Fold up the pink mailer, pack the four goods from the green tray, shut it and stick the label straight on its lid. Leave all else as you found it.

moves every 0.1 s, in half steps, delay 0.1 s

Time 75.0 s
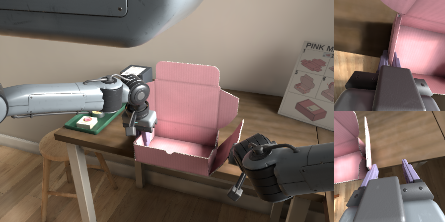C529 R551625407519567572593511465070e586544309 L479638445507598521594501466012e402568383

R453476542479496521500
R465484541477494521500e528490547
R475490538475494521500
R477496537475494521500
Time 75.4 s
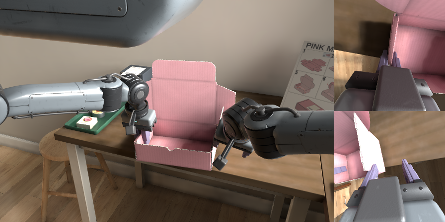C529 R541620414506580560592519466069e590543316 L479638446507598520595500468014e403568382

R470504536475494521500
R473516538477496521500
R471524540480496521500
R472530534482496516500
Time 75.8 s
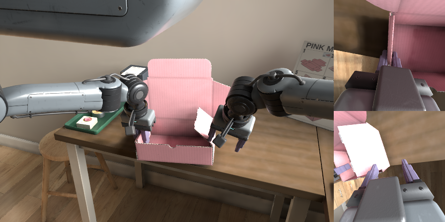C529 R538621421493589544591524467070e589547326 L478638446507597522595501468014e402567383

R479530521483498510477
R484520516489500506500
R487512510
R489506506
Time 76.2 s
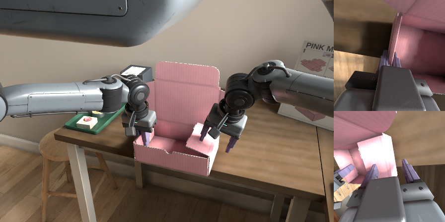C529 R533626427484593534590528466070e583553336 L479639446506597521594501466012e402567384

R490504503498500500500
R492504503
R490504503498500500500
R490504503
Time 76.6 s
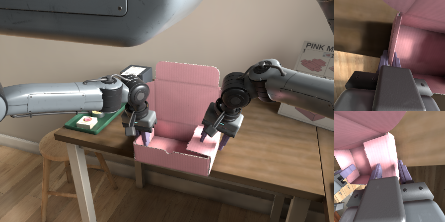C529 R531626428483593533590528466047e581554338 L479639446506597522594501466012e402567384

R490506503498500496500
R494516503492500487500
R498526502487500477500
R504532499484500468500
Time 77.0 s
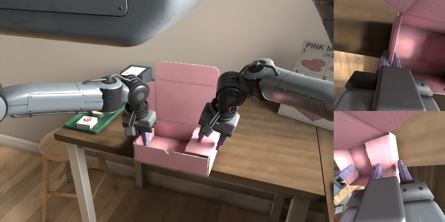C529 R529627429487594530591523466047e578555341 L479639446506597521594501466012e402567384

R509534495485500462491
R513536494488500471500
R513538492494500485500
R511534493497500492500
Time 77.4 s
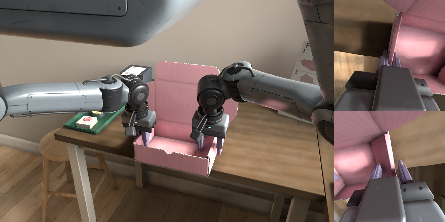C529 R531634429509597521594499465047e572558350 L479639446506597521594501465012e402567384

R509526495e509492511
R506514497500500498462e507494509
R504504498
hold
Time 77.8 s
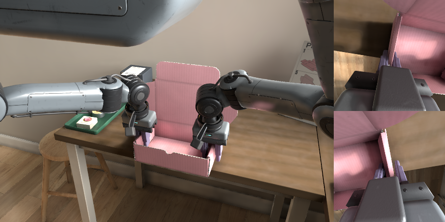C529 R532639428512597519594496465031e573557352 L479639445507597521594501465012e402567384

hold
R498502500
hold
hold
R498498500498502496505 L500500500500502502505
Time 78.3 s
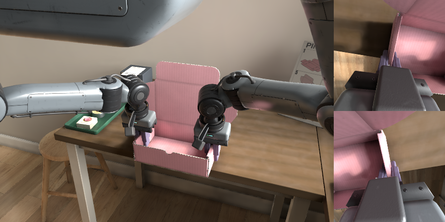C529 R533639428510597520594497465013e574557351 L479639446506597521594501465012e402567383

R496494502498502498500 L499496504
R490492513500504498500 L492490517500504500500
R483490524500508498500 L487488536500508500500
R470490536500512500500 L477490555500512500500
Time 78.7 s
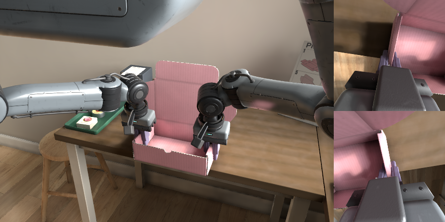C529 R532638429510597520593498464013e573558351 L478638447507598521593501464012e402568383

R463494543500514498500 L473494568500514500500
R458498548500516498500 L469496575500516502500
R456500548500516498500 L470498577500516502500
R456500548500516498500 L470500577500516500500e521498538
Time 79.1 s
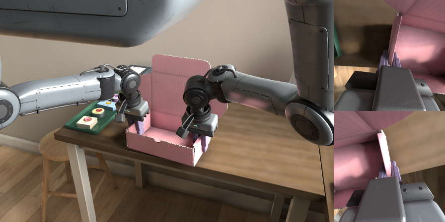C529 R524637437512597519589498455013e563561358 L472636461509598519589501454012e408568384

R458502546500516498500 L471500572502516500500e518496544
R465506539500514500500 L478504561502512502500e513496541
R477510527500510498500 L487510542500508500500e508498533
R488512514 L493512521500504500500e501498520
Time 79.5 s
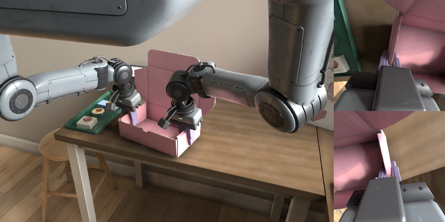C529 R515637447514597517583498445013e553560368 L466637477511598518583501444012e413568392

R495512505 L495510509
R500512500 L500512500
R502516498 L502518498
R502522498 L501524496
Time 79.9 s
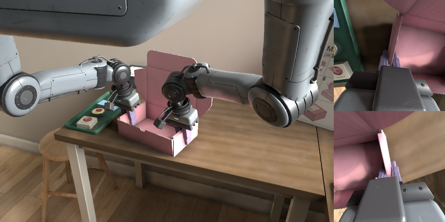C529 R513639450515597518582498443013e551560371 L465638480512598519582501443012e413567395

R501528496 L501532496
R501534496 L501538496
R501536496498500498505 L499540496498502502505
R501534496 L499538494498502502500
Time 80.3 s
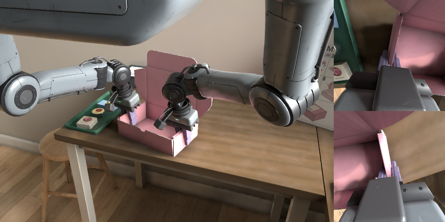C529 R513640450514597518582499443014e552559371 L465639480512597519582501443013e413567395

R501528494 L497528490
R501518492496500499500 L497518490
R501510494496500499514 L497512490498500502514
R501508494 L497510490
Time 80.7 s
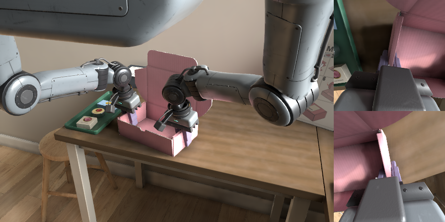C529 R513641450515597519582499443013e552560371 L465641481512597519582501442013e413567396

L500498498500500500500
R502500500500500500500
R502500498
hold
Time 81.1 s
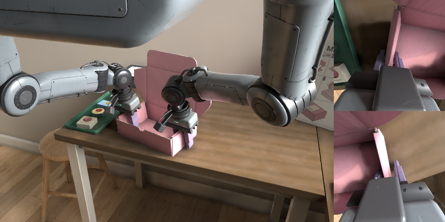C529 R513642449515597517582497443028e551560372 L465642480512598518582501442027e412568396

hold
hold
R500476500500500502500e505500495 L500496502
R498450498503500506500 L502490504
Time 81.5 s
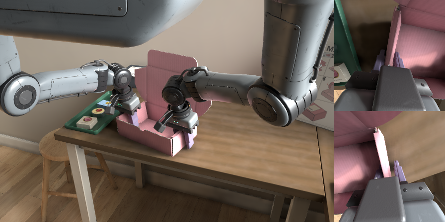C529 R513641449515597517582497443028e551560371 L465642480512598518582501442027e412567396

R498432498 L505484507500500498500
R496428497 L505482507
R496440501 L503484506
R500462500 L501488506500500500500
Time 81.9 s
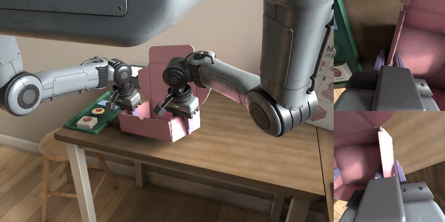C529 R512627449512597519582501443028e549562366 L466638481513598518582500442027e414567396

R502480498
hold
R502498500500500500495 L494504503500498502495
hold
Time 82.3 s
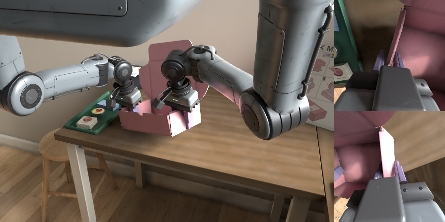C529 R512623449513597518582499442029e546563365 L467637481514598518581499442028e415567396

hold
R502500498500498502505 L494504503500498502495
L500502500502500500495
R500500500500500500505
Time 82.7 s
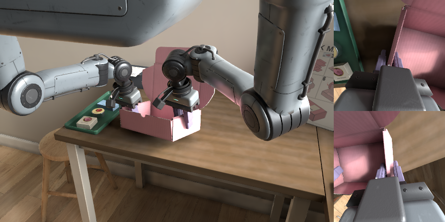C529 R512623449512598518582500443023e546563365 L467637481513598517582499442019e415567396

L498500500500500502495
R500500500500500500495
L500500500500500500496
R500500500500500500495
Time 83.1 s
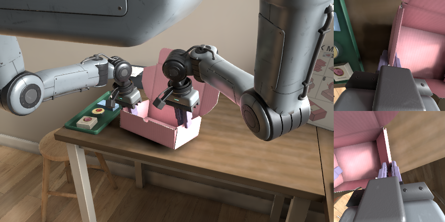C529 R512623449512597519582500443015e546563365 L466637481513598518582500442013e415567396

L502500500500500500496
R500502500500500500497
hold
R500500500500500500497 L500500500500500500500
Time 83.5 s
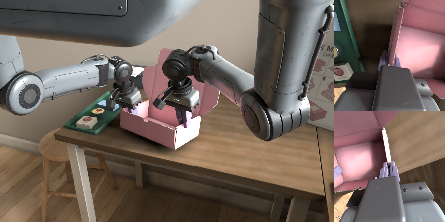C529 R513623449513597518582500442008e546563364 L466637481512598518582500442013e414567396

L500500500500500500505
hold
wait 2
R500500500500500500516 L500500500500500500490
hold
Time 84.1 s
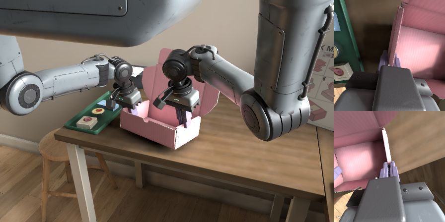C529 R513623449513597518582500442008e546563364 L466637481512598518582501442012e414567396

hold
hold
hold
hold
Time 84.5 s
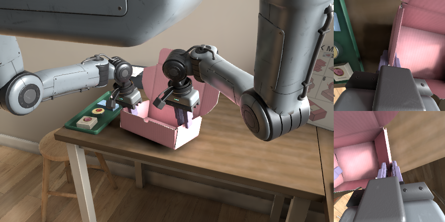C529 R513623449513597518582500442024e546563364 L466637481512598518582501442012e414567396

hold
R500500500500502500500 L500502498502500498500
R502500500500504500500 L498506498505500495500
L498512498511500491500
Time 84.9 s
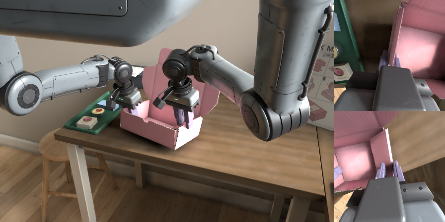C529 R513623449513597518581500442024e546563364 L466637481513597519582501442012e414567396

L500516498517502488500
L499516496517502490500
L498512496513500492500
hold
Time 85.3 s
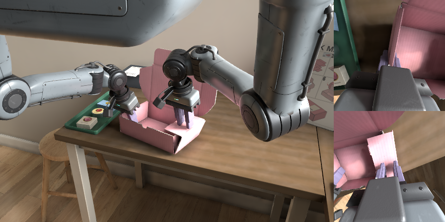C529 R513623449513598518581500441024e546563364 L466640481520594529582500442012e408568392

R500500502 L500502500502502500500
R500500502500500500476 L500500500500502500510
hold
hold
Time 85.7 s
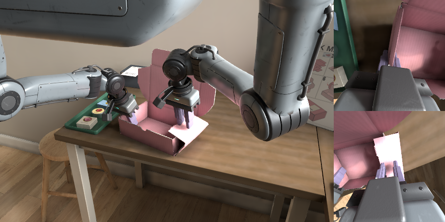C529 R513623449513597518581500441024e546563364 L466641481522592532582501442012e406567391

hold
hold
L500502500500500500497
hold
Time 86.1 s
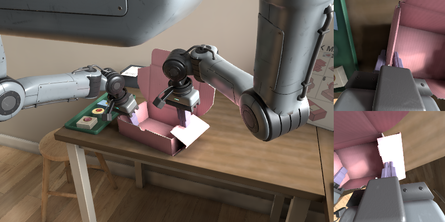C529 R513623449513598518581500441000e546563364 L466641481522592532582500442022e406567391

hold
L500500500500500500509
hold
hold
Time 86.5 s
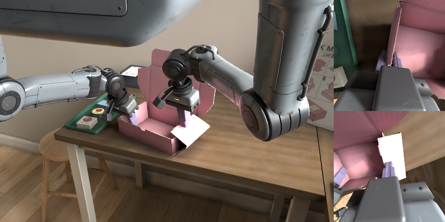C529 R513623449513598518581500441000e546563364 L466641481522592532582500442020e406568391

R500504500
R500510500
R502518502
R502526502
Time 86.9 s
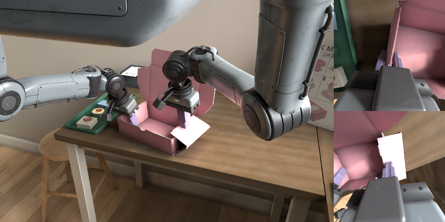C529 R513624449513598518581500441000e546563365 L466641481522592532582500442022e406568391

R504526501
R508530497
R510532497 L500498502502500500500
L505496505506500497500
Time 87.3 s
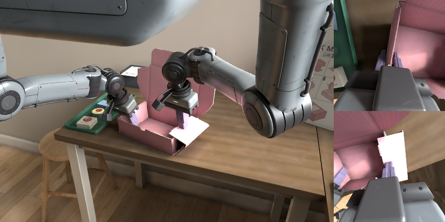C529 R511625450511598519581502441000e547562366 L466641481522592532582500442021e406567391

L509494511511500493500
R515530492 L514492516515502488500
L514490518517502488500
L515488520517500488500
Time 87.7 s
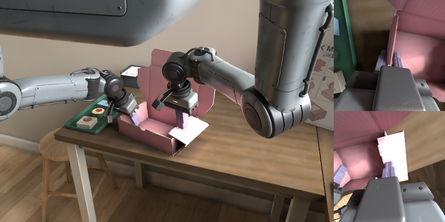C529 R511625450510598519581503441000e547563366 L468640484528588539581500441021e405567390

L512490515515500488500
L509494509511502493500
L505496505
L504498501502500498500
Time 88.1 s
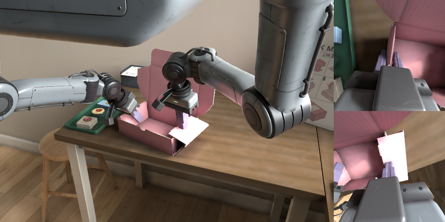C529 R511625450510598519581503441000e547563366 L470638487534581547581500441021e403567389

hold
L502500498500500500487
hold
hold
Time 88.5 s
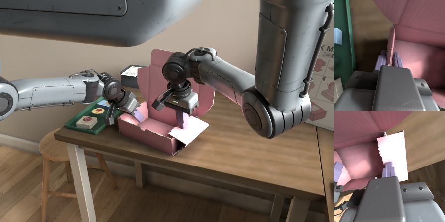C529 R511625450510598519581503441000e547563366 L470638487535581547581500441021e403567389

hold
hold
R515524492 L505504495
R515516490501502492500 L505506495
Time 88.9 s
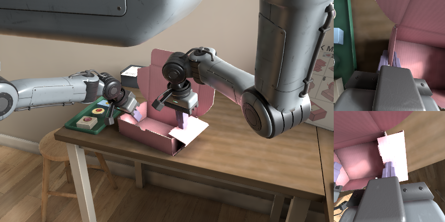C529 R511625450510598519581503441000e547563366 L470638487534581548581501442012e403567389

R513498488503502492500 L505512493
R509480489505500491500 L505518493
R501470492 L503524494
R498472496503500496500 L503532494
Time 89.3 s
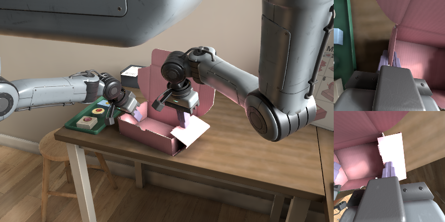C529 R512622449515597521581501441000e548563364 L470638487534581548581500441012e403567389

R499484496 L503536494
L503538494
R502500498
hold
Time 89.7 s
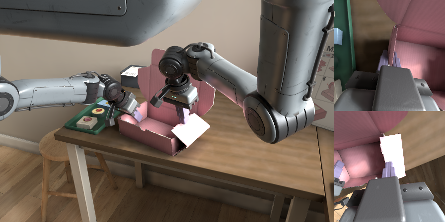C529 R512619448516596522581500441000e547563363 L470639488535580549581500441013e404567389

hold
hold
hold
hold
R501500496 L501532492
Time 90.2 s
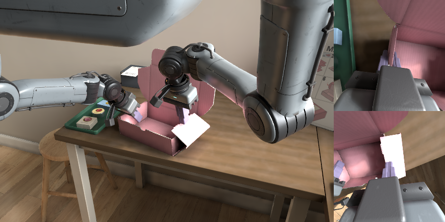C529 R512619448516596522581500441000e547563363 L470639488534580548581500441013e404567389

hold
hold
L501532492498502500508
hold
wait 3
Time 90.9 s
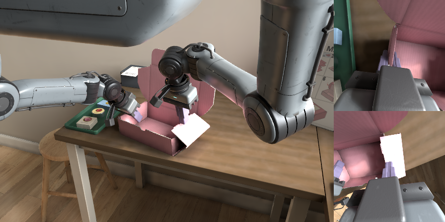C529 R512619448516596522581500441000e547564363 L470639488534581548581500441013e404567389

L501528492498502500508
hold
L503526494
hold
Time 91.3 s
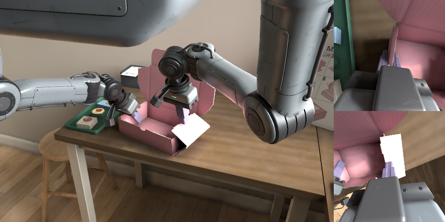C529 R512619448516596522581500441000e547564363 L470640488534582547581500441013e404567390

hold
hold
L501522494502502498490
L501518494
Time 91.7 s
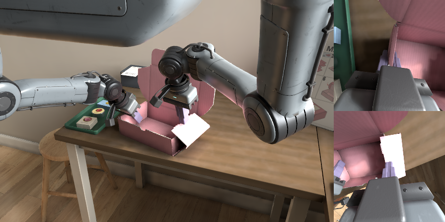C529 R512619448516596522581500441000e547564363 L470640487533582547581500441013e404567390

L501510496
L499504496
L500500498
L498498498502500498510
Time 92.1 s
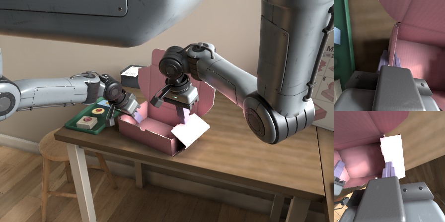C529 R512619448516596522581500441000e547564363 L470640487534582547581500441012e404567390

L498498500502500498505
hold
hold
L502500500
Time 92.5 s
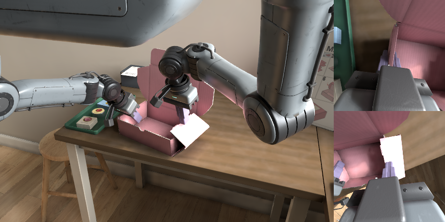C529 R512619448516596522581500441000e547564363 L470639487535581548581500441016e403567389

hold
L500504498500500500496
hold
hold
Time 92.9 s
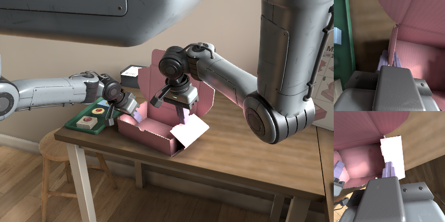C529 R512619448516596522581500441000e547564363 L470639487535581547581500441014e403567390

L500506498
L500510498
L500516498
L500520498
L499524496
L499524496
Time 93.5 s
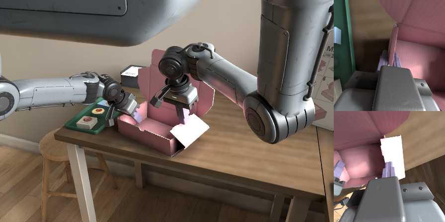C529 R512619448516596522581500441000e547563363 L470640487534581547581500441014e404567390

R502500498
hold
L502522498
hold
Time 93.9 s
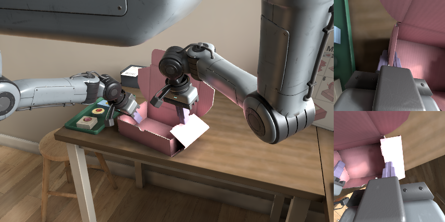C529 R512619448516596522581500441000e547564363 L470640487534582546581500441014e404567390

hold
hold
hold
L502520498
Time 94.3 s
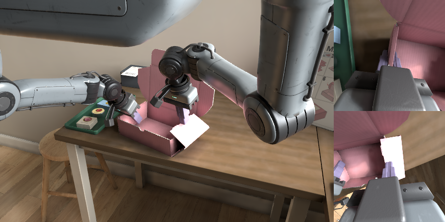C529 R512619448516596522581500441000e547564363 L470640487534582546581500441014e404567390

hold
hold
hold
hold
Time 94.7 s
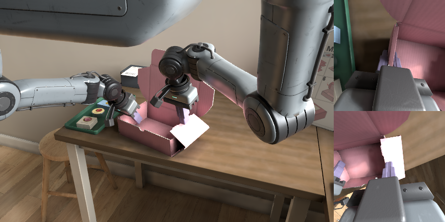C529 R512619448516596522581500441000e547564363 L470640487534582546581500441014e404567390

hold
hold
hold
hold
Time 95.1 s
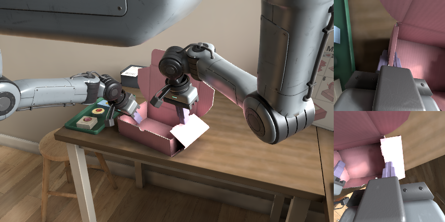C529 R512619448516596522581500441000e547564363 L470640487534582546581500441014e404567390

hold
hold
L502520498504500498508
hold
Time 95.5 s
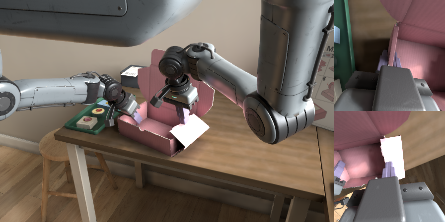C529 R512619448516596522581500441000e547564363 L470640487533582546581500441014e404567390

hold
hold
hold
hold
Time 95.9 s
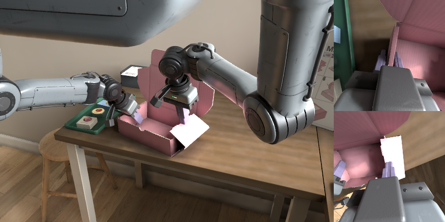C529 R512619448516596522581500441000e547564363 L470640487533582546581500441022e404567390

L502518498
L502516498
L502512498
L502504498
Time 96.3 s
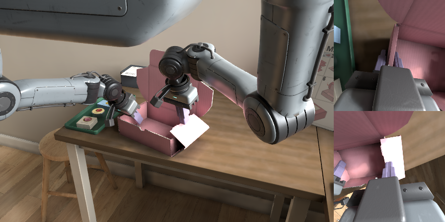C529 R512619448516596522581500441000e547564363 L470640487533582546581500441022e404567390

L500498498
L500496498
L500496498502500498500
hold
